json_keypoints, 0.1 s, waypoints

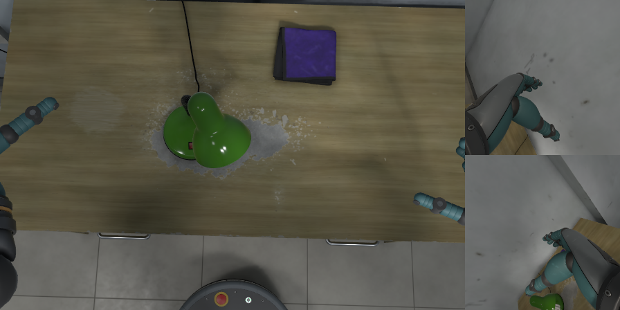R 421 -263 545, 66 74 -15, 71 -67 -22, 96, tips 15 -12 123, 21 106 124, 4 106 125, -13 107 122, -28 104 102. L 490 284 632, 90 -41 -16, -41 -91 3, 96, tips 15 12 123, 21 -106 124, 4 -106 125, -13 -107 122, -28 -104 102. Camera 304 15 1177, 20 0 -98, 3 -100 0
{"right": {"points": [341.6, -352.0, 563.0, 379.7, -224.3, 558.0, 461.5, -302.4, 532.4], "thumb": [14.9, -12.0, 123.1], "index": [21.1, 105.6, 124.2], "middle": [3.9, 106.3, 125.3], "ring": [-12.6, 106.7, 121.6], "little": [-28.2, 104.3, 102.2]}, "left": {"points": [382.5, 333.8, 650.6, 466.1, 231.4, 633.6, 514.2, 336.9, 630.1], "thumb": [15.0, 12.0, 123.1], "index": [21.1, -105.6, 124.2], "middle": [4.0, -106.2, 125.3], "ring": [-12.6, -106.9, 121.5], "little": [-28.2, -104.4, 102.2]}}

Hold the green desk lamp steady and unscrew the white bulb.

{}
